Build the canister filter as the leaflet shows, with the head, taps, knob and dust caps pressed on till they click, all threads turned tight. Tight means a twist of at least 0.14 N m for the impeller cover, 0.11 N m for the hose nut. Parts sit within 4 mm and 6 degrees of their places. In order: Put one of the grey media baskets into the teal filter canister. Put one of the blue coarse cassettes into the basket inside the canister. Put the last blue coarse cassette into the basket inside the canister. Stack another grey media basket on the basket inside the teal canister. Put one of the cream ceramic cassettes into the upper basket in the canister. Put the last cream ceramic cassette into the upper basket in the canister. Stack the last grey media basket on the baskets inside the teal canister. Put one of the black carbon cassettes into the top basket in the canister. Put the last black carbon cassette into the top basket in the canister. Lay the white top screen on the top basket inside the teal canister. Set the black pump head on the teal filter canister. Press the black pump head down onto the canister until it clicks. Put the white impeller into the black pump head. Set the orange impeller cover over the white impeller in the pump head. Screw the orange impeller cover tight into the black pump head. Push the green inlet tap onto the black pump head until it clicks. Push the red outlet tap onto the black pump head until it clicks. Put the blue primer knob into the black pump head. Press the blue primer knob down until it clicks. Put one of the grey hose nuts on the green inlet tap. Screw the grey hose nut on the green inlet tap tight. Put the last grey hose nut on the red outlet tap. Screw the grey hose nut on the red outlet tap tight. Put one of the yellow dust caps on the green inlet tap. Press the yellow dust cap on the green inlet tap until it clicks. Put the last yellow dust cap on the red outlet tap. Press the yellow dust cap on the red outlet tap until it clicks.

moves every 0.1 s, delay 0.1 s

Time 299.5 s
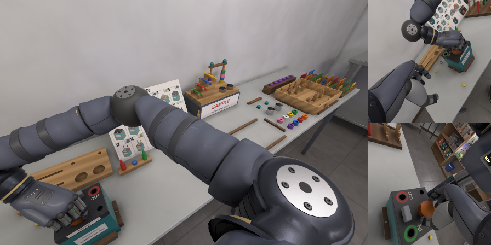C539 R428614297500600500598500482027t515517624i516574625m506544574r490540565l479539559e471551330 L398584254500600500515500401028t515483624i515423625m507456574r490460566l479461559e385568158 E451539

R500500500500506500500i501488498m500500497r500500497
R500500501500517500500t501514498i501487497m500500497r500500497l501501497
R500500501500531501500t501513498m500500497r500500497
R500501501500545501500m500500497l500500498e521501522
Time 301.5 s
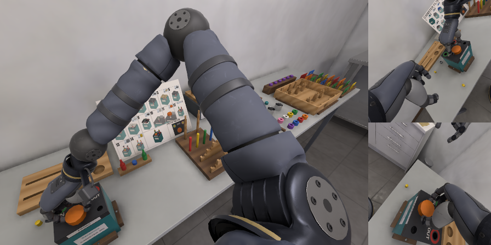C539 R427614297500600500412500453026t516518624i515573625m506545563r490542556l478542551e500514339 L398584254500600500515500401028t515483624i515423625m507456574r490460566l479461559e385568158 E451539

R501501500500510499500
R501500500499511500500
R501500502499512500500
R501501502500521500500
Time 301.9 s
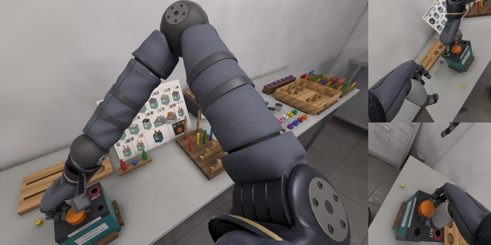C539 R427614296500600499405500468026t515519624i515574625m506545563r490542556l478542551e502517341 L398584254500600500515500401028t515483624i515423625m507456574r490460566l479461559e385568158 E451539

R500500500501534500500
R500500501501544500500e488522505
R500500501500550500500
R500500501500553500500e463505481
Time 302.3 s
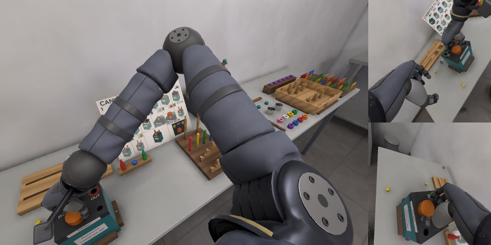C539 R427614297500600500404500529026t516519624i515574625m506545563r490542556l478542551e497527344 L398584254500600500515500401028t515483624i515423625m507456574r490460566l479461559e385568158 E451539

R500500501500554500500t499512498r500501500
R500500500501551500500e460503472
R500500500501541500500
R500500501500528500500
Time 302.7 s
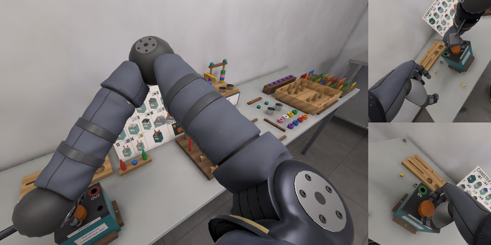C539 R427614297500600500447500585026t513518624i515573625m506545563r490543556l478542551e482529334 L398584254500600500515500401028t515483624i515423625m507456574r490460566l479461559e385568159 E451539

R501500501500514500500
hold
Rt503513498
hold
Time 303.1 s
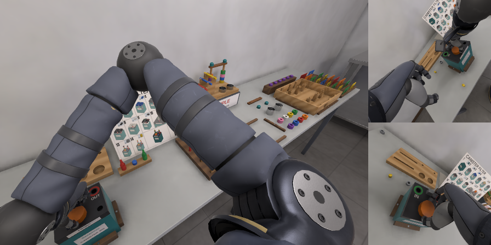C539 R427614297499600500458500591026t514518624i515573625m506545563r490543556l478542551e479529332 L398584254500600500515500401028t515483624i515423625m507456574r490460566l479461559e385568158 E451539

Rt501509499i501492499
Rt499502500i500498500
R501500500500498499500t499499500i500501500
R501500500500492499500t499498500i500502500
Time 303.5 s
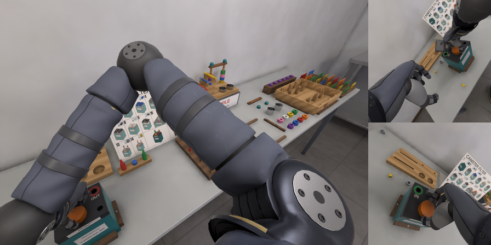C539 R427614297500600500457500590028t514517624i515574625m506545563r490543556l478542551e479529333 L398584254500600500515500401028t515483624i515423625m507456574r490460566l479461559e385568158 E451539

R500500500500481500500t499497500i500503500e512494508
R500500500500464500500t500496500i500503500
R500499500500451500500e536495526
R501499500499446500500t501499500i500502500m500499504r500499502l500499501e542496528
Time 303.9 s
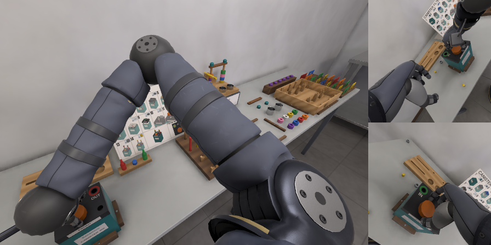C539 R427614297501600501420500559033t514513624i515578625m506545563r490543556l478542551e489527340 L398584254500600500515500401028t515483624i515423625m507456574r490460566l479461559e385568158 E451539

R501499500499446500500i500502500m500498507r500498506l501498505
R501500499499449501500m500499509r500499505l500498504e533493514
R500501499499453500500r500499503l501498504
R499499499500464500500t501500500m500501504r500500502l501499504
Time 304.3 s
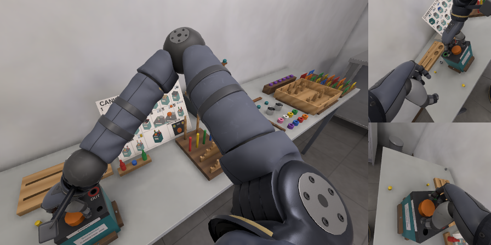C539 R428615296502600501401502487033t514513624i515579625m506543571r490541561l478540555e502523345 L398584254500600500515500401028t515483624i515423625m507456574r490460566l479461559e385568158 E451539

R499498500499477501500m500500503r500500502l501500504
R500499500499485501500r500500502
R500500501500487500500r500500502l500500502e493483487
R500500501500487500500r500500502e496491493
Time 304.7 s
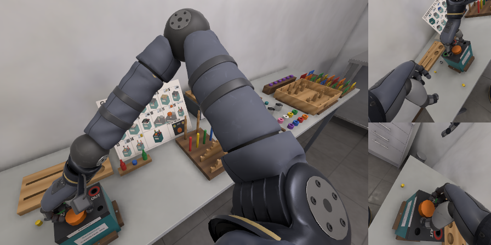C539 R428614296501600500409501460033t515513624i515580625m506543574r490541564l479539559e501516341 L398584254500600500515500401028t515483624i515423625m507456574r490460566l479461559e385568158 E451539

R499499500500486501500
R500500499500486500500r500500501
R500500500500485500500r500499501
R501501501500479500500e514554527
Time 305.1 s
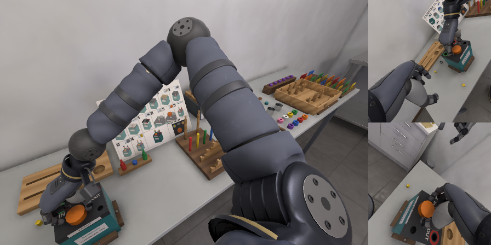C539 R427614296500600501419500441033t515513624i515580625m506543574r490541565l478539560e504525347 L398585254500600500515500401028t515483624i515423625m507456574r490460566l479461559e385568158 E451539

R501500501500470500500e510567524
R500500501500465500500e501565514
R500500500500458500500
R500500500500450500500
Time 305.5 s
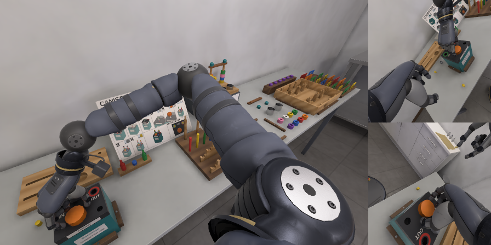C539 R427614296500600501459501409033t515513624i515580625m506543574r490540566l478539560e504551353 L398585254500600500515500401028t515483624i515423625m507456574r490460566l479461559e385568158 E451539

R500500499500446500500
R500500499500445500500e457510478
R500500499500453500500
R500499500501465500500
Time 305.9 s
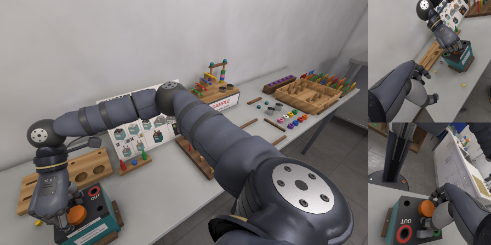C539 R428614296500600499534499406033t515513624i515580625m506543574r490540566l478539560e489557346 L398584254500600500515500401028t515483624i515423625m507456574r490460566l479461559e385568158 E451539

R501500500501479500500
hold
hold
R500500501501500500500
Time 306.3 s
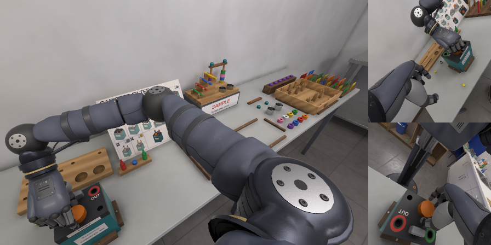C539 R428614296500600500551500414033t515513624i515580625m506543574r490540566l478539560e484558343 L398584254500600500515500401028t515483624i515423625m507456574r490460566l479461559e385568158 E451539

Rt500502500i500499500
Rt500505500i500495500
hold
Rt500505500i500495500
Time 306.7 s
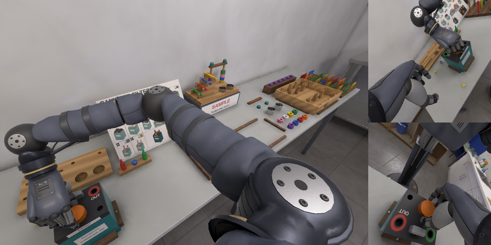C539 R428614296500600500551500414028t515517624i515576625m506543574r490540566l478539560e484557343 L398584254500600500515500401028t515483624i515423625m507456574r490460566l479461559e385568158 E451539

Rt500499500i500496500
Rt501506499i501494499
Rt501517497i502484497m500500497r500500497l501500498
Rt502527493i503475493
Rt502527493i503475493m500500497r500500497l501500497
R501500501500507500500t502527493i504473493m500500497r500500497l501500497
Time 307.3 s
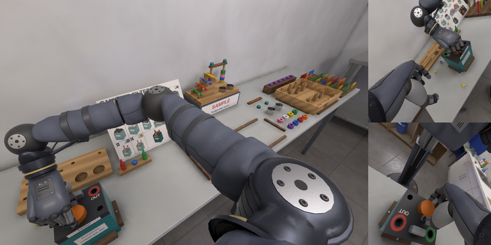C539 R428614296500600500551500414024t515519624i515574625m506543571r490540563l479539558e484557342 L398584254500600500515500401028t515483624i515423625m507456574r490460566l479461559e385568158 E451539

R501499501500517500500m500500497e512498509
R501500501500529500500i503473492m500500497r500500497l501500498
R501500501500541500500t504527493m500500497r500501497l500500498e532494520
R500500501500547500500
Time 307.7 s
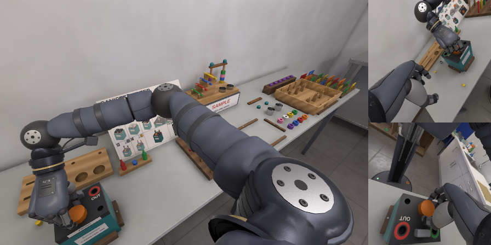C539 R428614297500600500512500401024t513519624i516573625m506543568r490540560l479539555e493557349 L398585254500600500515500401028t515483624i515423625m507456574r490460566l479461559e385568158 E451539

R500500501500549501500t505527493m500500497r500501497l500500498e538486518
R500500502500547501500
R500500501500544500500e525474508
R500500501500540500500m500501498r500501499l500501499e514465501
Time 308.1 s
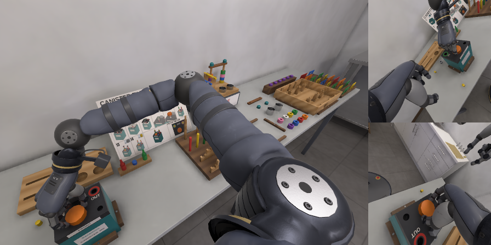C539 R427614297501600500445501416024t515520624i515574625m506543565r490541557l479539553e506549354 L398584254500600500515500401028t515483624i515423625m507456574r490460566l479461559e385568158 E451539

R500500501500534501500
R501500501500530500500
R501500501500528500500m500501499r499501499l500501499e500479495
R501501501500529500500e502502501
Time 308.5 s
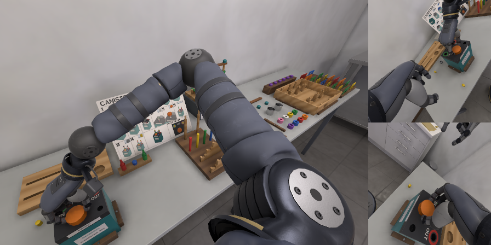C539 R428615297501600500413500450024t516520624i515573625m506545563r490542556l478540552e508536353 L398585254500600500515500401028t515483624i515423625m507456574r490460566l479461559e385568158 E451539

R501500501500531500500e503524506
R501500501500533500500e498532505
R500500501501539500500
R500500501501545500500
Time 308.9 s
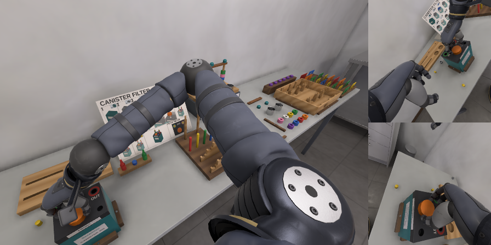C539 R427615297500600500400500499025t516520624i515573625m506545563r490542556l478541551e507546354 L398584254500600500515500401028t515483624i515423625m507456574r490460566l479461559e385568158 E451539

R500500500500543500500
R499500499500537500500
R499500499500531500500e471500486
R499500500500526500500
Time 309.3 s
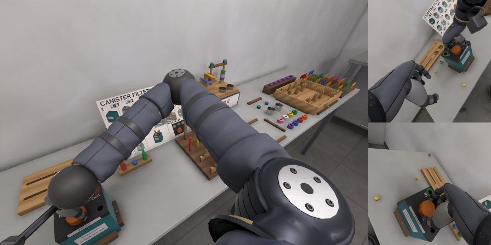C539 R427615296500600500415500552024t510520624i516573625m506545563r490542556l478541551e494549349 L398585254500600500515500401028t515483624i515423625m507456574r490460566l479461559e385568158 E451539

R499499500500521499500t510527493r500501500l500501500
R500499499500517499500
R500499500500511500500t515527493
Rt517527493
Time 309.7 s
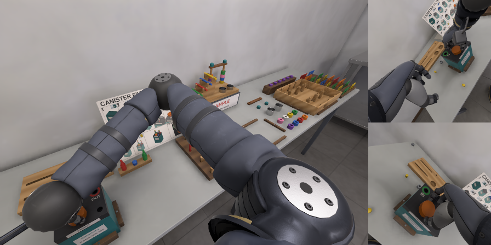C539 R427615296500600500429500571024t506520623i517572625m506545563r490543556l478542551e489550345 L398585254500600500515500401028t515483624i515423625m507456574r490460566l479461559e386568158 E451539

R501499501
Rt519528493i501475493
hold
R500499500500502499500
Rt519529492 E505501
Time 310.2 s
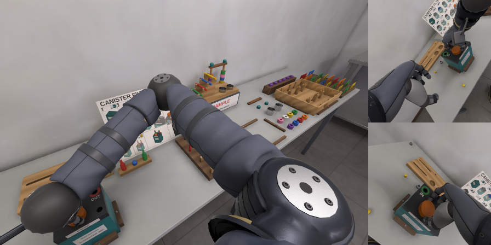C539 R427615296500600500429500571024t508520624i518573625m506545563r490543556l478542551e488550345 L398585254500600500515500401028t515483624i515423625m507456574r490460566l479461559e385568158 E451539

E526504
E557509
Rt519529491i500475492 E590514
E613518
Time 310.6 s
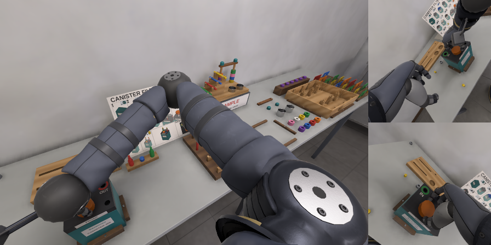C541 R437615306500600500440500580025t510519624i518573625m506545563r490543556l478542551e504550346 L402584269500600500500500400028t515483624i515423625m507456574r490460566l479461559e376568175 E459540

E621519
E610518
E582513
hold
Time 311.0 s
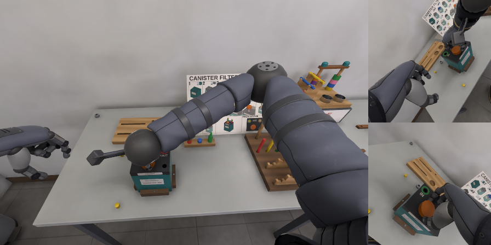C545 R480613328500600500485500599025t510519624i516573625m506545563r490543556l478542551e559548331 L432583312500600500453500412028t515483624i515423625m507456574r490460566l479461559e365566242 E488545

hold
R499499499500502500500i502476493
hold
hold
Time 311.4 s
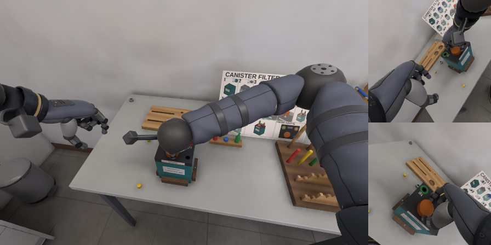C546 R491613330500600500497500600024t514520624i514573625m506545563r490543556l478542551e569548324 L441583319500600500443500418028t515483624i515423625m507456574r490460566l479461559e366566257 E494546

hold
hold
R499500500500500500500
hold
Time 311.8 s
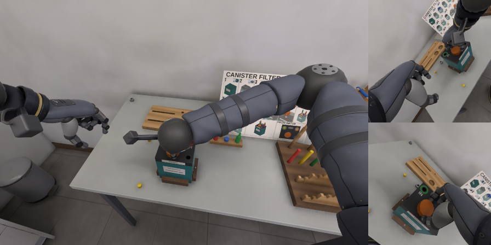C546 R492613330500600500496500600024t514520624i515572625m506545563r490543556l478542551e569548324 L441583319500600500443500418028t515483624i515423625m507456574r490460566l479461559e366566257 E494546

Rt515528492
hold
Rt510520495i501483496
R497500499500502500500t503506499i500495499
R496499499t500499500i500501500
R496499500500502500500t500498500i500502500
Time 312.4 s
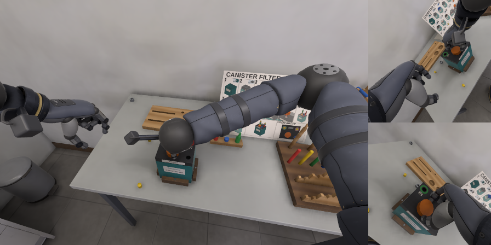C546 R492613330500600500497500600026t514519624i514574625m506545563r490543556l478542551e569548324 L441583319500600500443500418028t515483624i515423625m507456574r490460566l479461559e366566257 E494546

R497497500500500501500t501497500i500503500
R499491499500493500500t502496500i501504500m500500501
R501484500500486500500t502495500i501506500m500499505r500500503l500500503
R506478502500480500500t501497500i501503500m500499506r500499504l501498505
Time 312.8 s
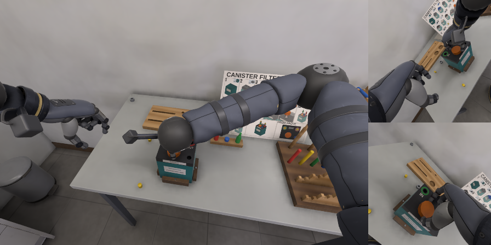C546 R491610330500600500490500600032t515514624i514578625m506545563r490543556l478542551e573546323 L442583319500600500443500418028t515483624i515423625m507456574r490460566l479461559e367566257 E494546

R513478506500478500500t500499500m500500506r500498507l501498506
R528490514500485500500t499501500m500500506r500499504e546494484
R541504521500494500500m500499505r500500503e551501480
R547511524t500501500m500499504r500500502l500500502e550508477
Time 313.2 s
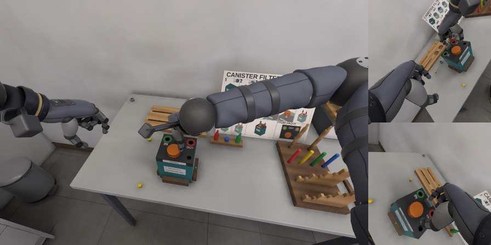C546 R500604335501600500466500594035t515513624i515580625m506544571r490541562l478540557e591543317 L441583319500600500443500418028t515483624i515423625m507456574r490460566l479461559e367566257 E494546

R548513524r500500502e546510475
R547513524e540509474
R546512524500500500500r500499501l501499501e536507473
R546511524r500499501
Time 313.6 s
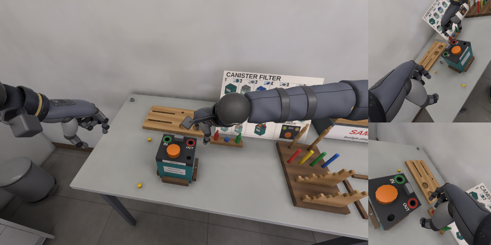C546 R520609346500600500465500594034t515513624i515580625m506543574r490542564l478540559e609547305 L441583319500600500443500418028t515483624i515423625m507456574r490460566l479461559e366566257 E494546

R546512524
R547512524r500499501
R547512524
R547512524e516503480
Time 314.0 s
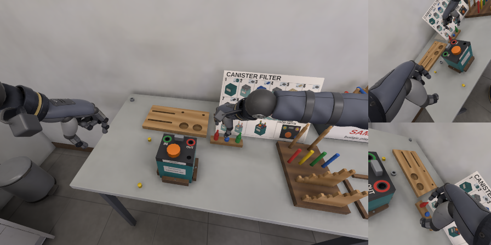C546 R541614356500600500465500594034t515513624i515580625m506543574r490540566l479539560e620550294 L441582319500600500443500418028t515483624i515423625m507456574r490460566l479461559e367566257 E494546

R545513523e512502484
R538516521e508503489
R530521516
R517523509
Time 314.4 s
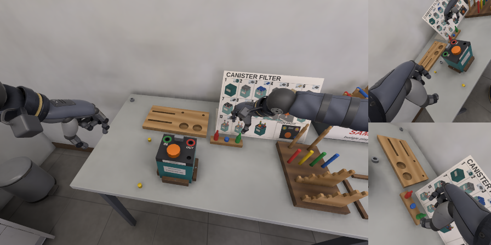C546 R559621366500600500465500594034t515513624i515580625m506543574r490540566l479539560e624552289 L441583319500600500443500418028t515483624i515423625m507456574r490460566l479461559e367566257 E494546

R505522503
R500513500
hold
hold
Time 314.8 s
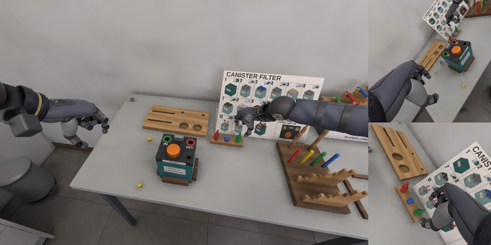C546 R562628367500600500465500594034t515513624i515580625m506543574r490540566l479539560e624554290 L441582319500600500443500418028t515483624i515423625m507456574r490460566l479461559e367566257 E494546

hold
R500508500t500505500i500495500
R501516500500499501500t500512500i500488500
R502521500
